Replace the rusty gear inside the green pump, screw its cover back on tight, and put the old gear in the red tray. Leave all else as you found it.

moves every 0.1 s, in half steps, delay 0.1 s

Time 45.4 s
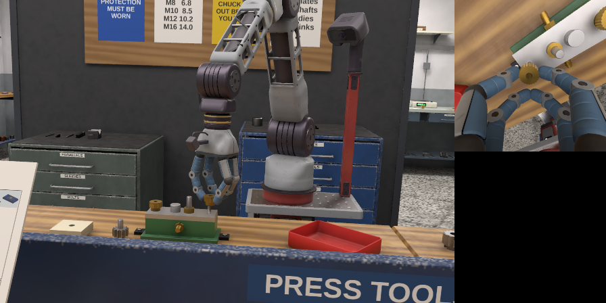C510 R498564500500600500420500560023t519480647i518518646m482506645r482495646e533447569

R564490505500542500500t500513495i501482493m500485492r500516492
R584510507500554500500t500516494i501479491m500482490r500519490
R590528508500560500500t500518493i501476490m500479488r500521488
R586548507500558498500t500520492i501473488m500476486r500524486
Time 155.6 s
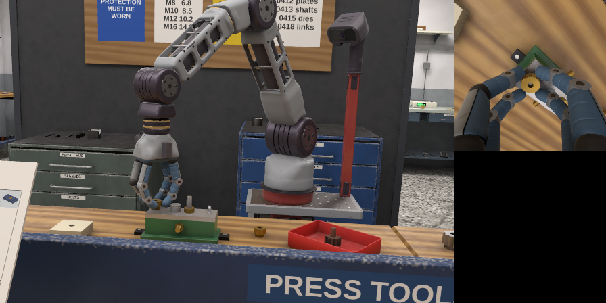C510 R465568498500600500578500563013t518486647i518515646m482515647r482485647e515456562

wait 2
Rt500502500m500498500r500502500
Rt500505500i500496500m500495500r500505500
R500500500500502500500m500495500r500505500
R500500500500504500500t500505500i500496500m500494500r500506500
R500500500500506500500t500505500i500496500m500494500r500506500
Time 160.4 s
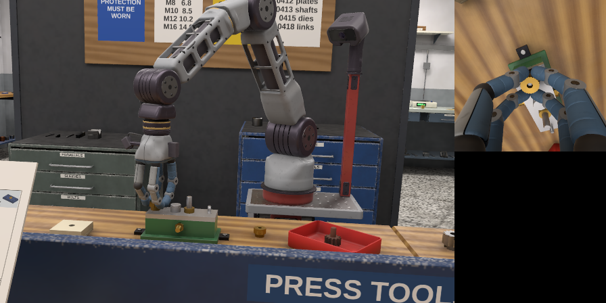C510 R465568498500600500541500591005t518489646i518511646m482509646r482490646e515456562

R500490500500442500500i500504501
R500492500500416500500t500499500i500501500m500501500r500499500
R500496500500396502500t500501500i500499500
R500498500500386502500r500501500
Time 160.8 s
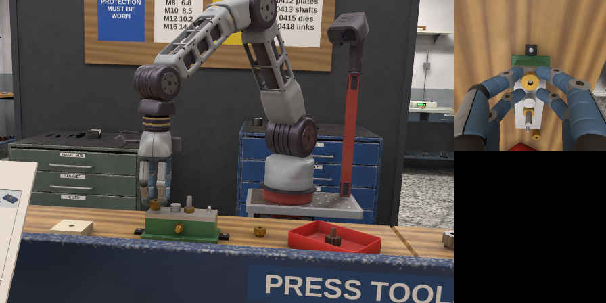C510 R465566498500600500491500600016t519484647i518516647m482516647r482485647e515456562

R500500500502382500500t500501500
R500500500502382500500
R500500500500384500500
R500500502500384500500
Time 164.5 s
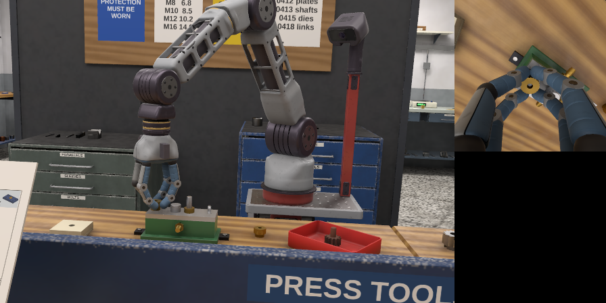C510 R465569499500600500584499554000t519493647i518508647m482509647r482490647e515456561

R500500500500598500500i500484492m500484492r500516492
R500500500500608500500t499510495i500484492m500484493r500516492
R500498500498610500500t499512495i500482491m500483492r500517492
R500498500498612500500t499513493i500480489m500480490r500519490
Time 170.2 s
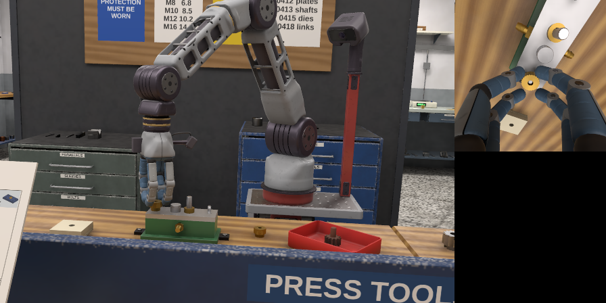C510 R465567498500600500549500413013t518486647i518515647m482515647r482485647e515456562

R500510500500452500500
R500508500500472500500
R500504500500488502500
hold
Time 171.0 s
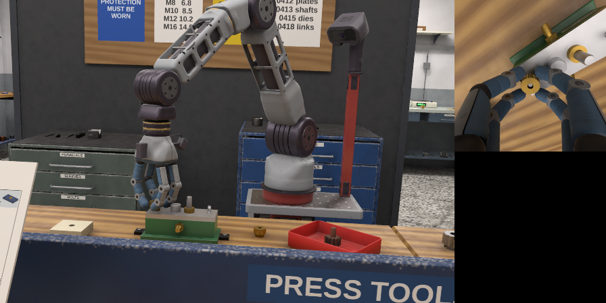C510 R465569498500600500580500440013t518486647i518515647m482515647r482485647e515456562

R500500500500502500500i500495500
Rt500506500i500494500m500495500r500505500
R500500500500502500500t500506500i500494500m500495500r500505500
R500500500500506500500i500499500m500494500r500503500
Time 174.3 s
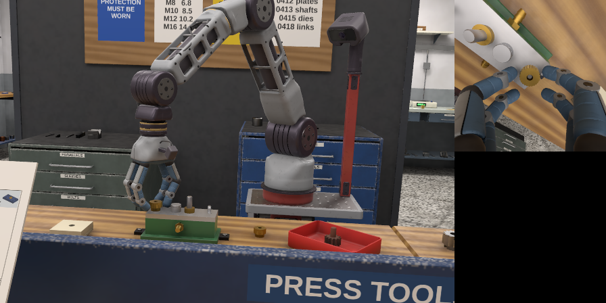C510 R462570501500600500427500431033t518475647i518524646m482524646r482476646e514456563

R491500487500392500500
R495500486502390500500
R499500484502390500500
R501500484500392500500
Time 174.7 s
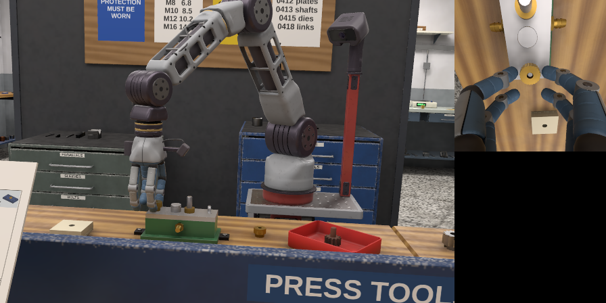C510 R460570498500600500499500400032t518476646i518524646m482524646r482476646e512458561

R505500484500392500500
R507500485500394500500
R509500489500408500500
R509500493500428500500
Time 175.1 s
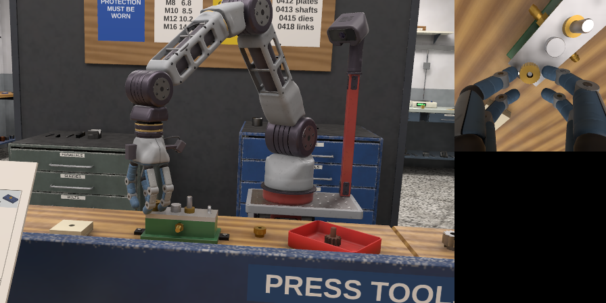C510 R462570495500600500571500429032t518476646i518524646m482524646r482476646e512459559

R506500497500452502500
R502500498500472500500
R502500500500488500500
hold
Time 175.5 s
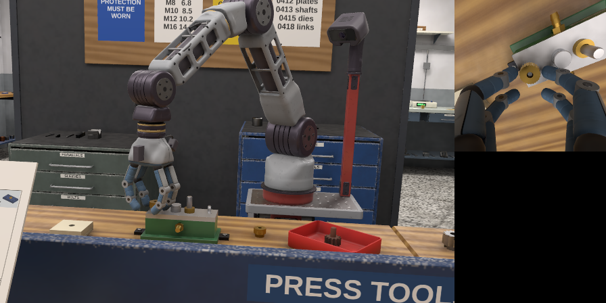C510 R463570494500600500589500455032t518476646i518524646m482524646r482476646e513459558

R500500500
hold
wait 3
R500502500
hold
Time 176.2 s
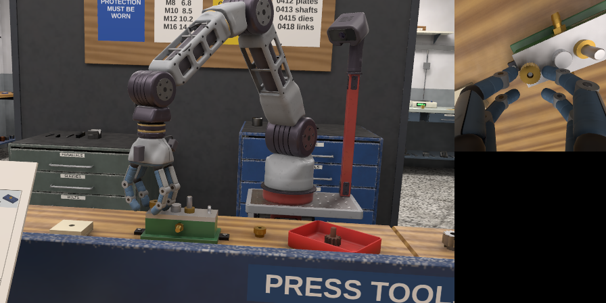C510 R463570494500600500589500455032t518476646i518524646m482524646r482476646e513459558

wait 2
Rt500503500i500497500m500497500r500503500
Rt500505500i500496500m500495500r500504500
Ri500496500r500504500
Rt500505500i500495500m500495500r500504500
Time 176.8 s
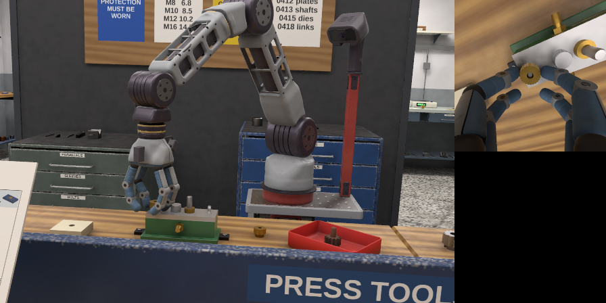C510 R463570494500600500589500455026t518479647i518522646m482521646r482479646e513459558

Rt500499500i500501500m500495500r500504500
Rt500499500i500501500r500504500
Rm500495500r500504500
Rr500504501
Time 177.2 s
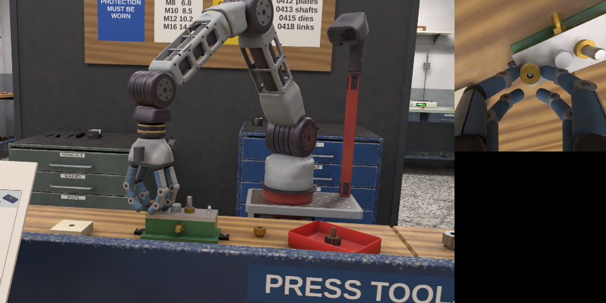C510 R463570494500600500589500455027t518479647i518522647m482516646r482483646e513459558

Rm500495500r500504500
Rm500495500r500505500
Rm500495500r500505500
Rm500495500r500505500
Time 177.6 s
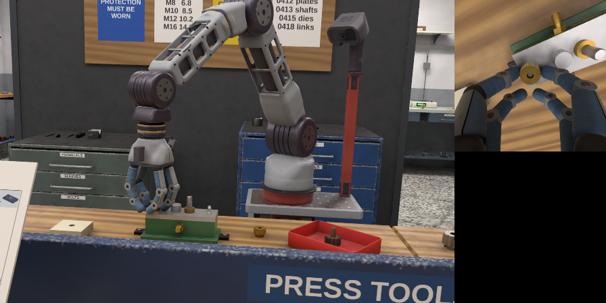C510 R463570494500600500589500455027t518479647i518522647m482510647r482488647e513459558

Rm500495500r500505500
Rr500505500
Rt500509497i500488496m500490495r500510495
Rt500524490i500467485m500470481r500530481
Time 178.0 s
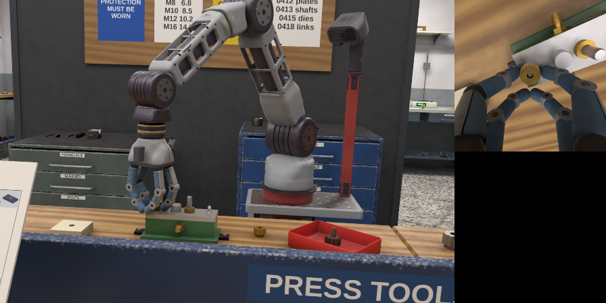C510 R463570494500600500589500455027t518479647i518522647m482506647r482493647e513459558

Rt500535480i500453469m500457463r500543463
Rt500537477i500450464m500454458r500545459
R500498500500504500500t500537477
R498498500500512500500m500455459
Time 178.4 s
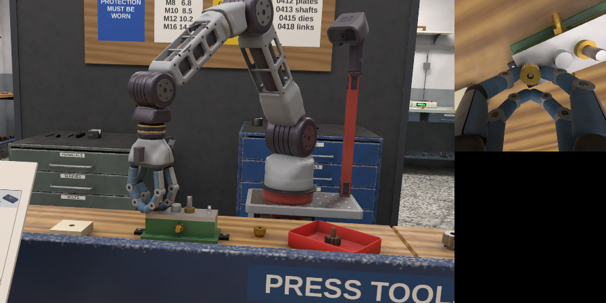C510 R463570494500600500589500455020t518483646i518519646m482504645r482495645e513459558

R498498502500522500500r500545460
R496498502500534500500t500536478
R496498504500540500500
R496498504500542500500
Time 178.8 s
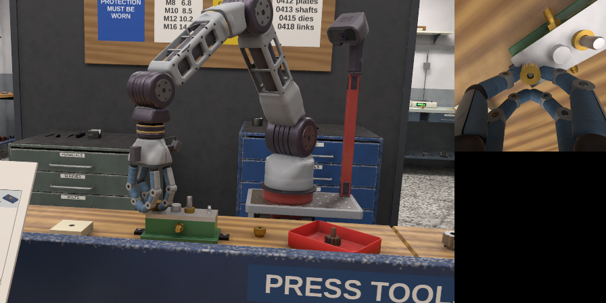C510 R462570495500600500579500438020t518483646i518519646m482504645r482495645e513459558

R496498504500542500500
R496498504500542500500
R496498504500538500500
R498498504500534500500
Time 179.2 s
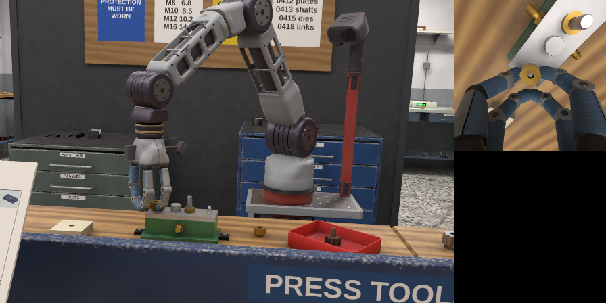C510 R461570496500600500556500417020t518483646i518519646m482504645r482495645e512459559

R498498504500532500500
R498498504500530500500
R498498504500530500500
R498498504500530500500
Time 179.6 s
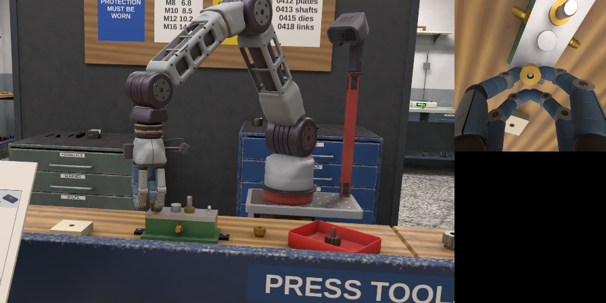C510 R461570497500600500535500406020t518483646i518519646m482504645r482495645e512459559

R498498504500530500500
R500498504498530500500
R500498504498530500500
R500498504500530498500
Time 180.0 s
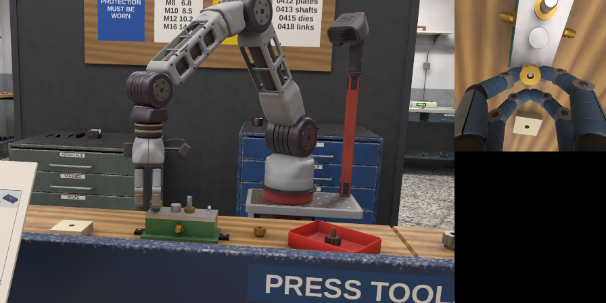C510 R460570498499600500513500401020t518483646i518519646m482504645r482495645e512458560

R500498504500530498500
R500498504500530500500
R500498504500530500500
R500498504500530500500
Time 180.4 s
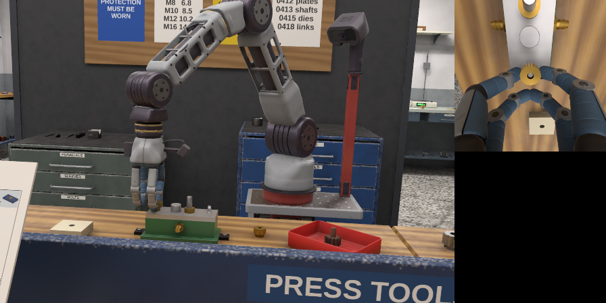C510 R460570499500600500491500400020t518483646i518519646m482504645r482495645e512458561

R499498506500532500500
R499498506500532500500
R500498504500530500500
R502498504500530500500
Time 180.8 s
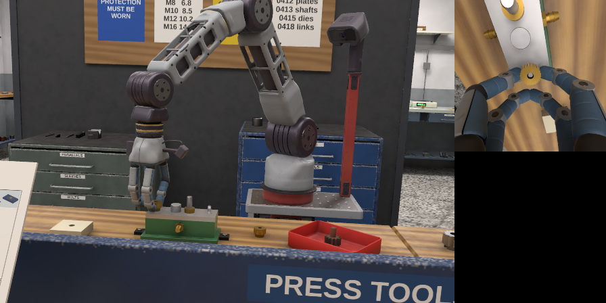C510 R461570500500600500468500405020t517483646i518519646m482504645r482495645e512458561

R502498504500526500500
R500498504498520500500
R500498502498514500500
R500498502500512498500
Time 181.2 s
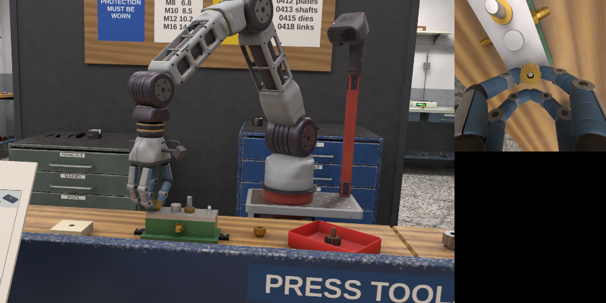C510 R461570501500600500454500411020t517483646i518519646m482504645r482495645e513457562

R500498502500510498500
R500498502500512500500
R502498502500512500500t502536478i499451464
R502498502500512500500i499451464
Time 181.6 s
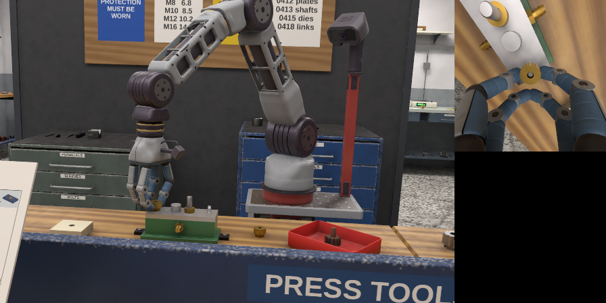C510 R461570501500600500447500415020t517483646i518519646m482504645r482495645e513457562

R502498502500512500500i498451464
R502498502500512500500i498451464
R500498502500512500500i498451464
R500498502500512500500i498451464
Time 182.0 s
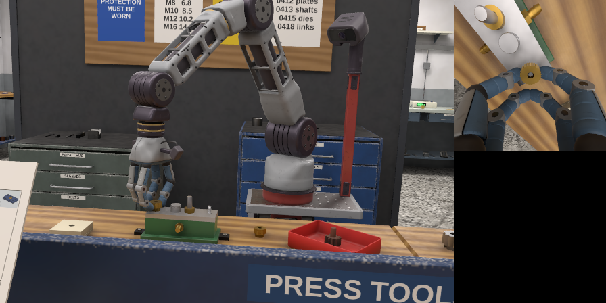C510 R461570501500600500441500419020t517483646i518519646m482504645r482495645e513457562

R502498502500512500500i498451464
R502498500500512500500i498451464
R502498500500512498500i498451464
R500498502500512498500i498451464
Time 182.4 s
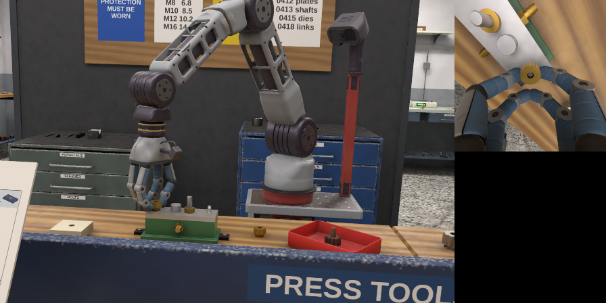C510 R461570501500600500435500424020t517483646i518519646m482504645r482495645e513457562

R500498502498512500500i498451464
R500500500500496500500i498451464
Ri498451464
Ri498451464
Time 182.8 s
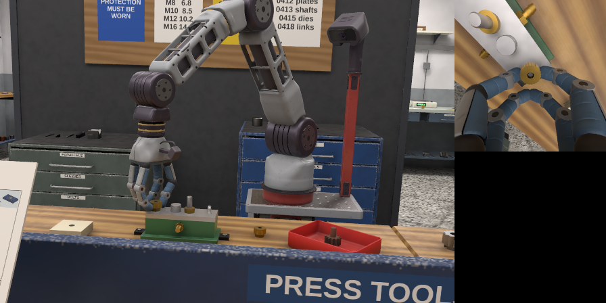C510 R461570501500600500435500424020t517483646i518519646m482504645r482495645e513457562

Ri498451464
Ri498451464
Rt501520491i498471486m500473483r500527483
Rt500499500i500499500m500499500r500501500
Ri500500501m500501500r500500501
Ri500499500r500500499
R500500500t500500499i500499500r500500499
Rt500499500i500500499m500500499r500500499
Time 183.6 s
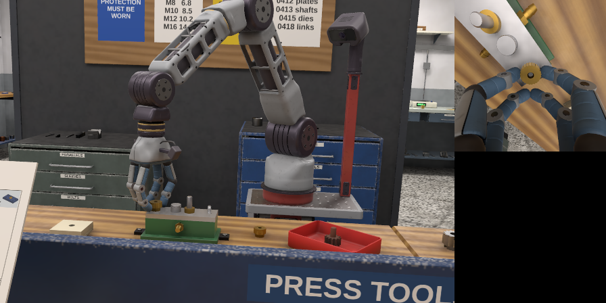C510 R462570502500600500435500424025t517481646i518521647m482506646r482493646e513457562

R500498500t500496500i500504499m500504500r500496500
R500496500t501492500i500507499m500510500r500490500
R500486500t501493501i500507500m500514501r500486501
R500472500t501497501i500503501m500513501r500488501
R512462499500492500500t500501501i500499501
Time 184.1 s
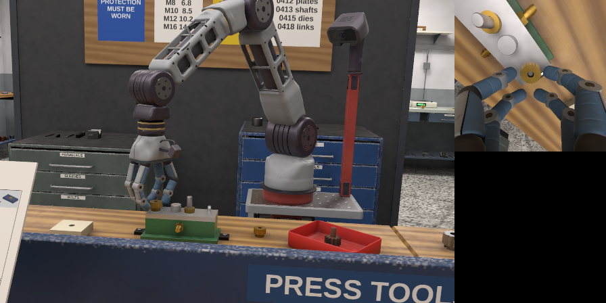C510 R462569502500600500434500425038t518473646i518527646m482515646r482484646e513456563

R534458499500476500500t500502500i500497500
R562464501500456500500t500503500i500497500m500502500
R588474499500436500500i500497500
R606488499500422500500
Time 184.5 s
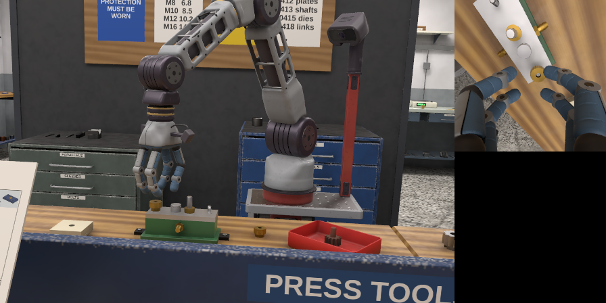C510 R466561501500600500444500417036t518474647i518526647m482523647r482477647e520452567

R612498499500418500500
R612506501500418500500
R610514499500418498500
R610522499500420498500
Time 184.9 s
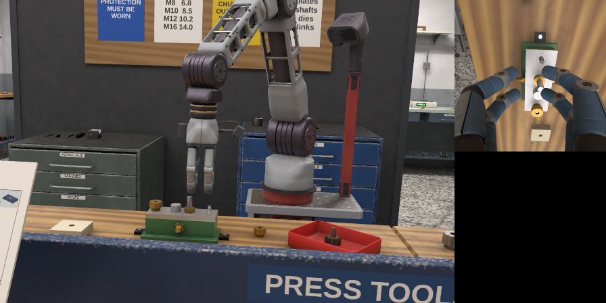C510 R492560502499600500506500400032t518476647i518524647m482524647r482477647e532446572

R608530499500422500500
R598540500500428500500
R580552499500440498500
R556552499500458498500
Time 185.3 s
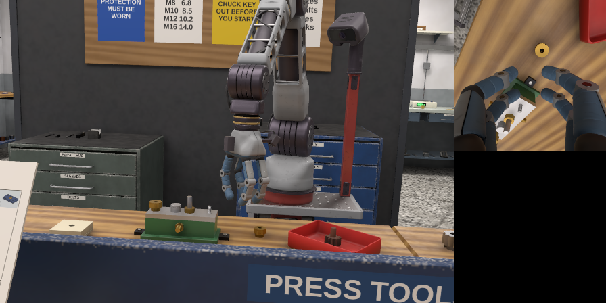C510 R515566502499600500560500420032t518476647i518524647m482524647r482477647e540445572

R530544501500478500500
R510528501500492500500
R502512500
R500502500
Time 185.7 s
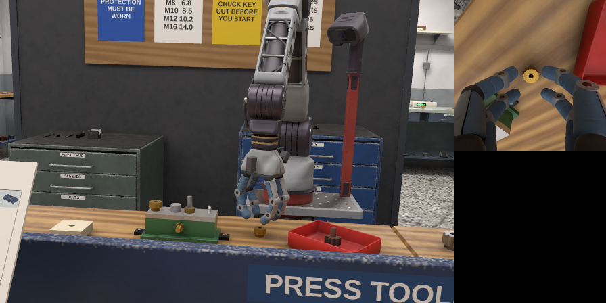C510 R523575502500600500576500435032t518476647i518524647m482524647r482477647e541447567

hold
hold
R500512498t500504500i500496500m500496500r500504500
R500524498500498500500t500504499i500494499m500494499r500506499
R500528498t500515495i500479493m500479493r500521493
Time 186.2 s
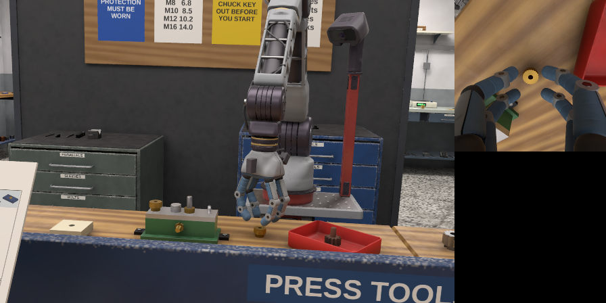C510 R523576502500600500575500434030t518477647i518523647m482523647r482477647e541447566

R500524500t500502500i500498500m500499500r500501500
R500522500t500506499i500492498m500492498r500508498
R500516500t500494502i500508503m500508503r500491503
R500508500m500506502
